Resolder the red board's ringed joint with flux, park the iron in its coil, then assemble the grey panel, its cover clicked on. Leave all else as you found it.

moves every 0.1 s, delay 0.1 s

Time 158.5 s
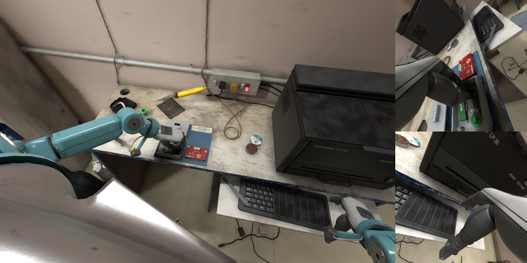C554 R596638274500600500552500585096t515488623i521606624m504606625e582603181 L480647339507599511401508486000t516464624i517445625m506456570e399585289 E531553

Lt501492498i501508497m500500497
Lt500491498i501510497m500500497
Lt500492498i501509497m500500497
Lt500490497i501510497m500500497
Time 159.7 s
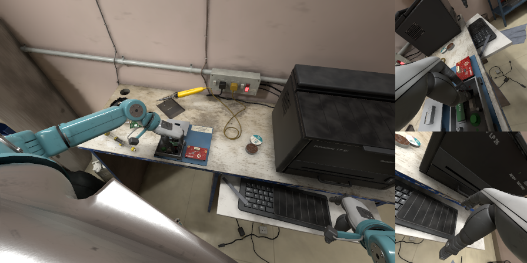C554 R592640276500600500552500586096t515488623i521606624m504606625e578605183 L475649339506599490400505493000t515464624i516445626m507455563e398586295 E531553

L500500501483507501500t501494498i501506498m500501503
L500500501483508501500t501493498i501507497m500500502
L501501501483508501500t501491498i501508497m500499500
L501502502484507502500t501490497i501509497m500499498
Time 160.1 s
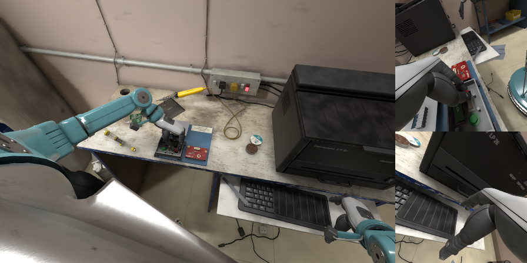C554 R592640276500600500552500586096t515488623i521606624m504606625e578605183 L475648339502593462400504504000t515464625i517445626m507455565e411589305 E531553

L501502502484507502500t501489497i501510497
L500502502484507501500t501489496i502512496m500500498
L501502501485507501500
L501502500488506501500
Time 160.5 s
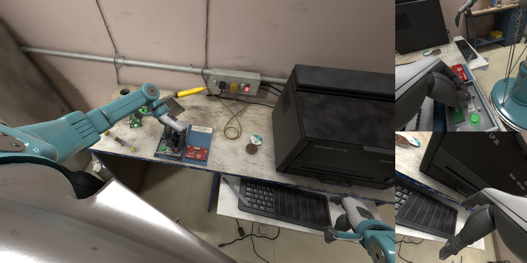C554 R592640276500600500552500586096t515488623i521606624m504606625e578605183 L475649339496581442401505513000t515463624i517445626m507455563e425589313 E531553

L500501500493503501500
Lt501491497i501510496
Lt501494499i501507498
Lt501495499i500505498m500500502
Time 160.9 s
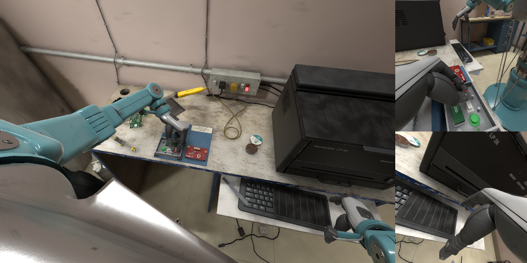C554 R592640276500600500552500586096t515488623i521606624m504606625e578605183 L475649338494578437401505516000t515464624i516445626m507455563e430588315 E531553

Lm500501503
hold
L500502500
L500503500
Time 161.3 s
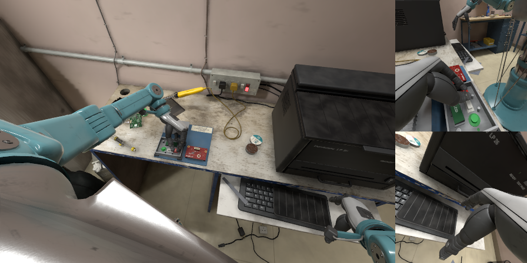C554 R592640276500600500552500586096t515488623i521606624m504606625e578605183 L475649339494578437401505515000t516464625i516444626m507456566e430588315 E531553

L500503500
L500502500
hold
hold
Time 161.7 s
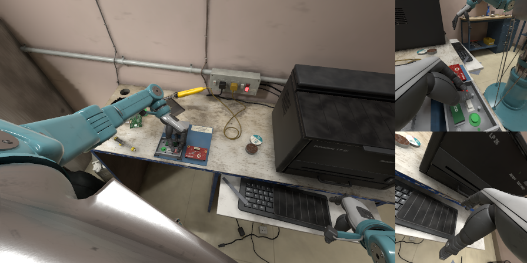C554 R592640276500600500552500586096t515488623i521606624m504606625e578605183 L475650338494578437401505515000t516464625i516444626m507456566e431588315 E531553

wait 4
Lt500496499i501504499m500500501
Lt500499500i500501500
Lt500501500i500499500m500500499
Lt500502500i500499500m500500499
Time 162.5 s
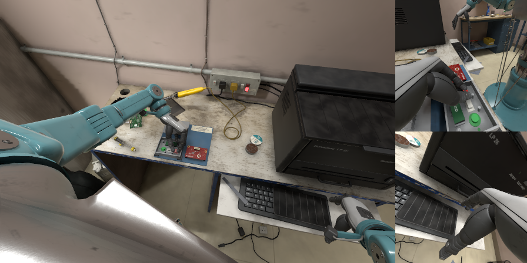C554 R592640276500600500552500586096t515488623i521606624m504606625e578605183 L475650338494578437401505515000t516464625i516443626m507456567e431588316 E531553

Lt500503500i500498500
Lt500504500i500497500
Lt499505500i499496499
hold
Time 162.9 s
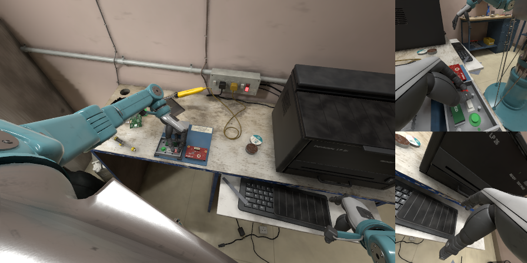C554 R592640276500600500552500586096t515488623i521606624m504606625e578605183 L475650339494578437401505515000t517464624i516443625m507456566e431588316 E531553

Lt499506501i499495500
L500500500t499507501i499494501
L500499500i499493502
L500497500t498500500i499497501m500501508
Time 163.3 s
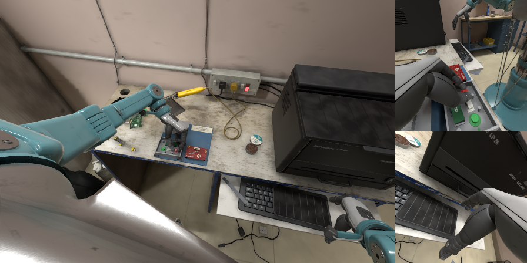C554 R596638274500600500552500585096t515488623i521606624m504606625e582603181 L480647338493578437401505516001t517465624i516443624m507456566e435586315 E531553

L500496500t499495499i500502499m500501506
L500494500t500491498i501508498m500500501
L501493501m500500497
L501491503504499500500
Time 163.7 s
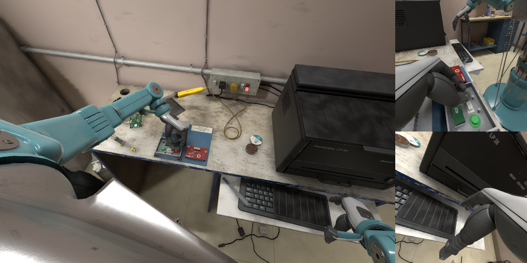C554 R592640275500600500552500586096t515488623i521606624m504606625e578605183 L475648339494578437401505515000t516462623i516444624m507457571e429588315 E531553

L501490505508497500500t499507502i499493502m499499504
L500490505510495499500
L500491504510495499500
L500494503507497499500m500500502
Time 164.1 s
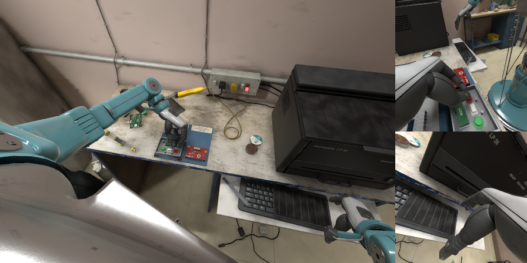C554 R592640276500600500552500586096t515488623i521606624m504606625e578605183 L476644341497584446401504511001t515465624i516441625m506456572e420587312 E531553

hold
hold
Lm500500501
hold
L502500499501500500500t500506500i499494500
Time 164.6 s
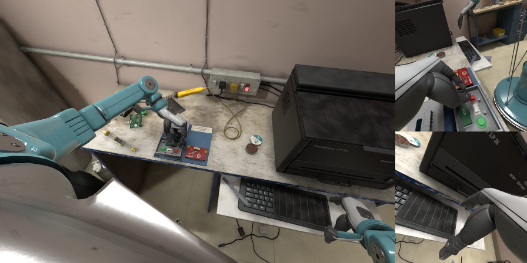C554 R592640275500600500552500586096t515488623i521606624m504606625e578605183 L476643341498587450401504510003t515466624i516440625m506456574e419587312 E531553

L504499499503500500500t500509500i499491500
L508499498506501500500
L514498497511502499500
L519498496515503499500
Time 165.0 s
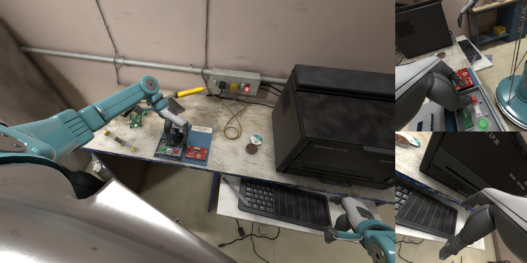C554 R592640275500600500552500586096t515488623i521606624m504606625e578605183 L478642341498590456401503511015t515474624i515432625m506456575e417588310 E531553

L522498495517503498500
L523499494517503498500
L522500494517503498500
L521502495517503498500
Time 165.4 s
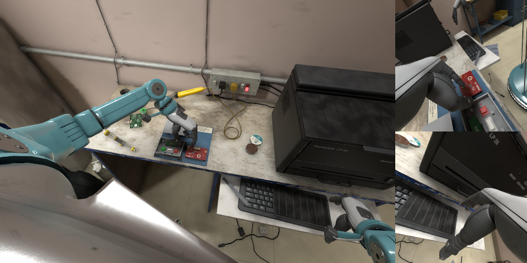C554 R592640276500600500552500586096t515488623i521606624m504606625e578605183 L487642340498598479401502516017t515475624i515431625m506456575e415589308 E531553

L519504495515503498500
L515505496511502499500
L509505498507501499500
L504504499
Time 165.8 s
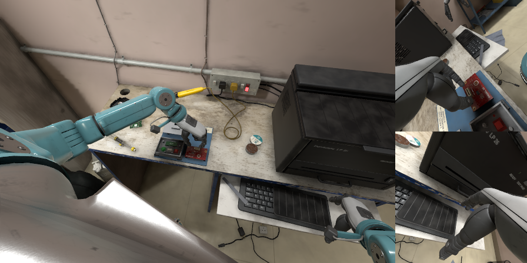C554 R592640276500600500552500586096t515488623i521606624m504606625e578605183 L495644339499600498402500520017t515475624i515431625m506456575e415591306 E531553

hold
L500500500501500500500
hold
hold
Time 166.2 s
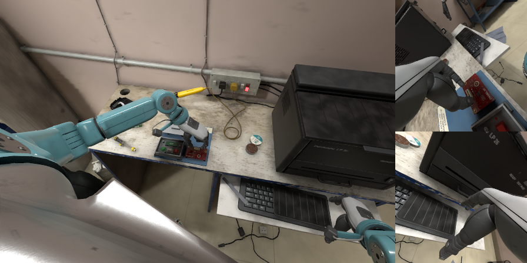C554 R592640276500600500552500586096t515488623i521606624m504606625e578605183 L495645339500600500402500520017t515475624i515431625m506456575e415591305 E531553

L500502501
L501505501
L501508501
L500509501t500497500i500503500
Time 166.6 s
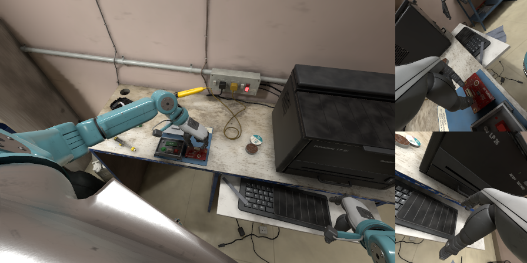C554 R592640276500600500552500586096t515488623i521606624m504606625e578605183 L495646339500600500402500520017t515475624i515431625m506456575e416592305 E531553

L500508500t500495500i500505500
L500505499i500505500
Lt500496500i500505500
L500501500t500499500i501505500
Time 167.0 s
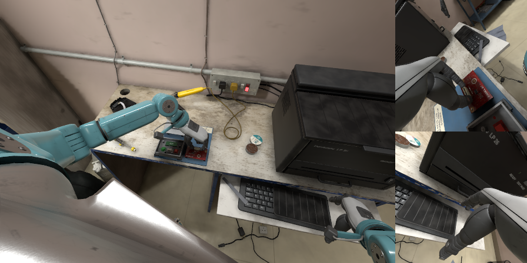C554 R592640275500600500552500586096t515488623i521606624m504606625e578605183 L495648339500600500402500520010t515471624i515436626m506456574e416592304 E531553

Lt500501500i501506500
Lt500497499i500504499
Lt501492498i501507498m500500497
Lt501489498i501508497
Lt501490498m500500497
Li501509497m500500497
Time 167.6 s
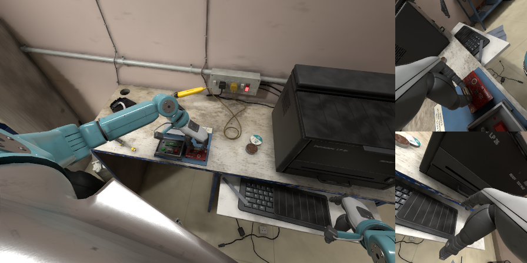C554 R592640276500600500552500586096t515488623i521606624m504606625e578605183 L496648339500600500402500520009t515470624i515438626m506456572e416592305 E531553

L499499500m500500497
L499495500m500500497
L499490501m500500497
L497486501
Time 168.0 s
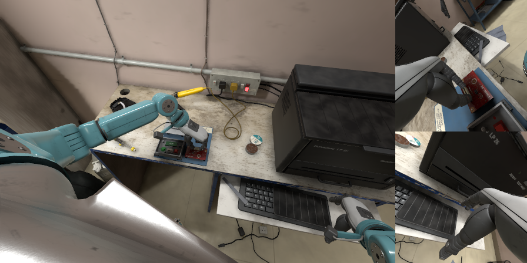C554 R592640275500600500552500586096t515488623i521606624m504606625e578605183 L495647339500600500402500520008t515470624i515438625m506456569e416592305 E531553

L490485503499500500500t500491497m500500497
L481488505
L472492506499500499500m500500497
L465496508
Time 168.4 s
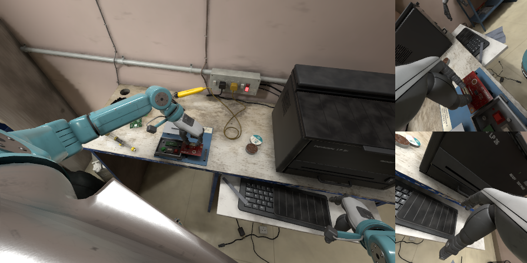C554 R592640276500600500552500586096t515488623i521606624m504606625e578605183 L490642341500600500402500520008t515470624i515438625m506456566e412589305 E531553

L463500509499500499500
L464503509499499499500t501491498m500499498
L469505507
L477506505
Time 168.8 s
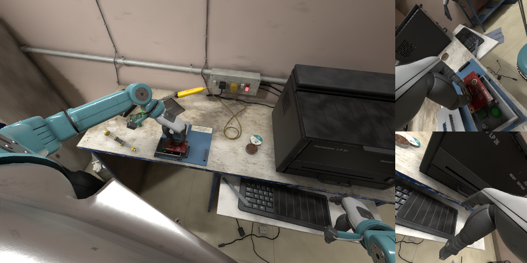C554 R592640276500600500552500586096t515488623i521606624m504606625e578605183 L475642344502600498402502519009t515470624i515438625m506455563e403584303 E531553

L487507503499500500500
L495506501
hold
L500501500
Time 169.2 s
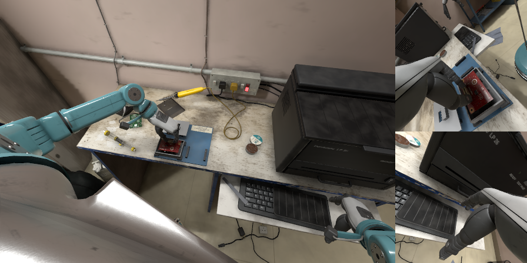C554 R592640275500600500552500586096t515488623i521606624m504606625e578605183 L470644345502600497402503519009t515470624i515438625m506455562e400583302 E531553

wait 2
L501501500501500502500
L501501499502499503500
L501502499
L499504499500499501500
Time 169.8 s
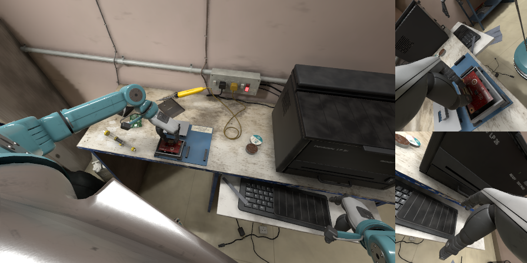C554 R592640276500600500552500586096t515488623i521606624m504606625e578605183 L470645345499600499402499518009t515470624i515438625m506455562e400583302 E531553

L500504500
L500504500
hold
hold
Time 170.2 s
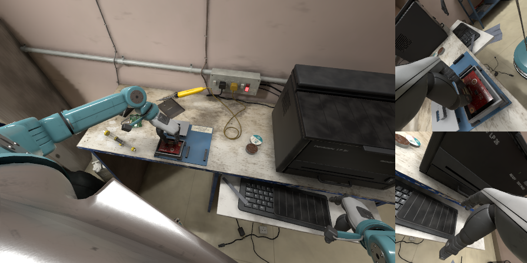C554 R592640276500600500552500586096t515488623i521606624m504606625e578605183 L470647345499600499402499517009t515470624i515438625m506455562e401583302 E531553

hold
Lt501495499i501505499
Lt499500500i500501500
Lt500501500i500499500
Lt500502500i500498500
Lt500502500i500498500
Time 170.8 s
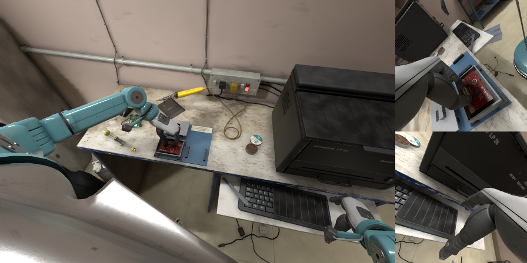C554 R592640276500600500552500586096t515488623i521606624m504606625e578605183 L470647345499600499402499517012t515472624i515436626m506455562e401583302 E531553

Lt500503500i500497500
Lt500502500
Li500497500
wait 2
L500498500
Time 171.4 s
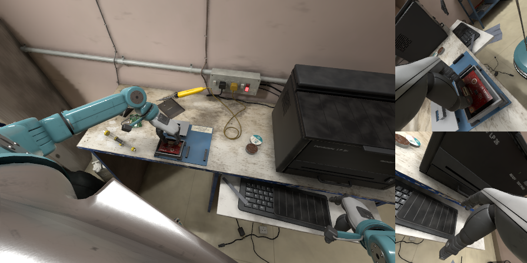C554 R592640276500600500552500586096t515488623i521606624m504606625e578605183 L470647345499600499402499517016t515474624i515433626m506455562e401583302 E531553

L500495500
L500491503t501505500i500495500m500501504
L502488508t501507500i500492500m500501506
L504488516500501500500t500507500
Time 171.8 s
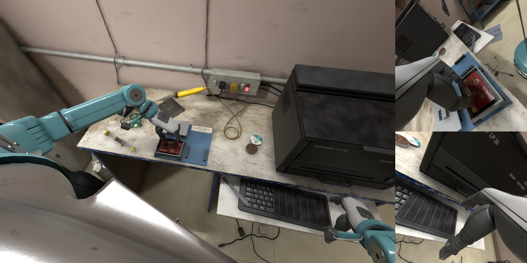C554 R592640276500600500552500586096t515488623i521606624m504606625e578605183 L470644346499600499402499517019t515476624i515430626m506455564e400583302 E531553

L505491526t500504500i500497500m500500506
L506496532501502499500m500500505
L507500533m500501505
L506502527
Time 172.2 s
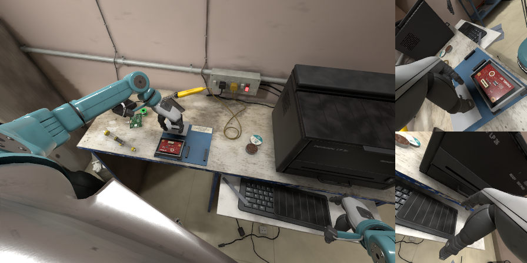C554 R592640276500600500552500586096t515488623i521606624m504606625e578605183 L472641358500600500402500520026t515481624i515425626m506456572e409583309 E531553

L504502518
L502502509m500500501
hold
hold
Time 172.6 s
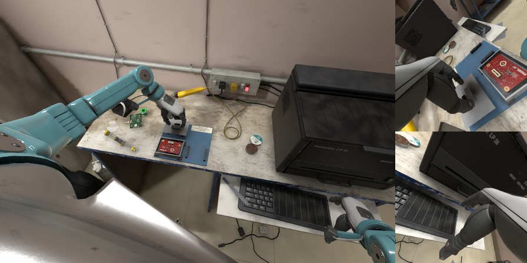C554 R592640275500600500552500586096t515488623i521606624m504606625e578605183 L473642363500600500402500520026t515482624i515425626m506457574e414584312 E531553

L500500500
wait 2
L499502500
L499505500
L500508500
L500510500t500497500i500503500
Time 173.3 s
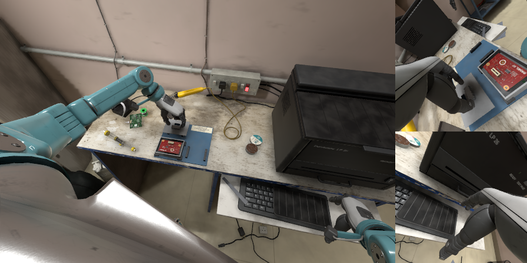C554 R592640276500600500552500586096t515488623i521606624m504606625e578605183 L473643364500600500402500520026t515482624i515425626m506457574e414584312 E531553

L500508500t500495500i500506500
L499505500
Lt500496500i500506500
L500502500500499500500t500499500i500503500
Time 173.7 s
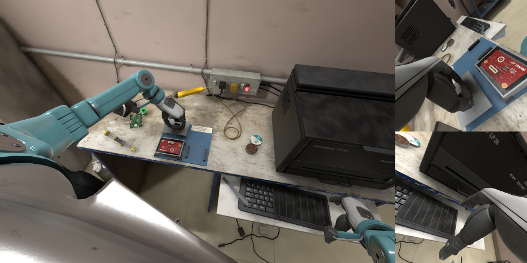C554 R592640275500600500552500586096t515488623i521606624m504606625e578605183 L473646363500600500402500520020t515478624i515429626m506457574e415585312 E531553

L500502500t501494499i501508498m500500498
Lt501489498i501512497m500500497
Lt501487497i501513496m500500497
L499501500t501486497i502513497m500500497
L499498500i502513497m500500497
